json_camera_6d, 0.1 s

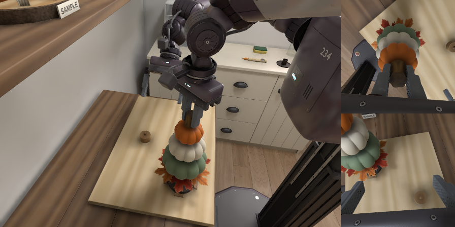R -29 -54 669, -20 98 3, -97 -20 17, 110. L 49 13 510, -5 75 66, -63 -54 57, 23. Camera 649, 5 -75 -66
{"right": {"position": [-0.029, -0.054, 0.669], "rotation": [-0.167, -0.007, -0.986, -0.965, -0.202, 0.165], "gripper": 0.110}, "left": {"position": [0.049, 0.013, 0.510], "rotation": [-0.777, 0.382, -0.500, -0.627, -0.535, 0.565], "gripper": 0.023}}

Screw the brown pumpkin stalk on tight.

{"right": {"position": [-0.029, -0.054, 0.669], "rotation": [-0.167, -0.006, -0.986, -0.965, -0.203, 0.165], "gripper": 0.110}, "left": {"position": [0.049, 0.014, 0.509], "rotation": [-0.866, 0.300, -0.400, -0.498, -0.585, 0.640], "gripper": 0.012}}
